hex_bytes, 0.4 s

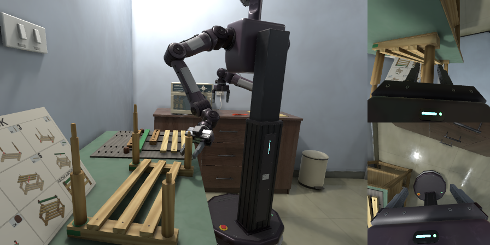R 285 158 1593, 0 100 0, 93 0 37, 110. L 29 281 765, -47 52 -72, 84 0 -55, 46. Base. Camera 367, 1 21 98, 100 -3 0

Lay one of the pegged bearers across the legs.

8008008008008008000007F97F96A580B80C7EF95E800800800
